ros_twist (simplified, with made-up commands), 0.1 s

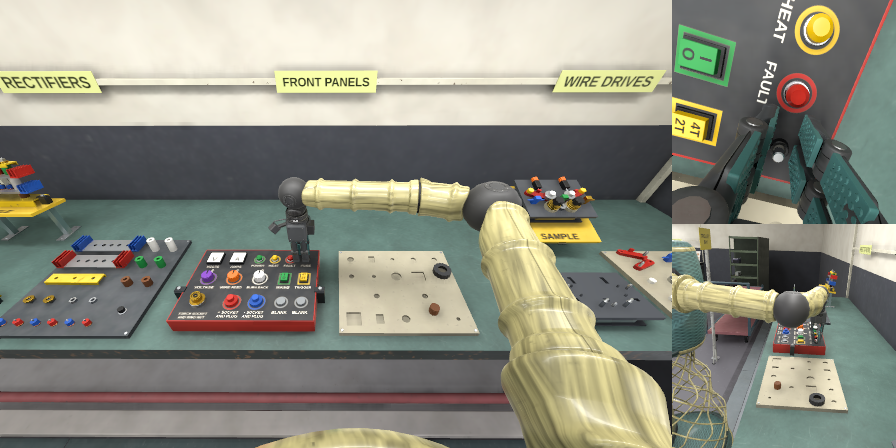R 752 -34 878, 0 0 -100, 98 -21 0, 22. Base. Head -12 38. Camera 123 -18 1482, 77 -16 -61, -21 -98 0

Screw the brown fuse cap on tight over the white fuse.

twist: {linear: {x: -0.001, y: -0.003, z: 0.039}, angular: {x: 0.00, y: 0.00, z: 0.00}}
gripper: {position: 0.022}
cmd_vel: {linear: {x: 0.000, y: 0.000}, angular: {z: 0.00}}
head: {pan: 0.00, tilt: 0.00}
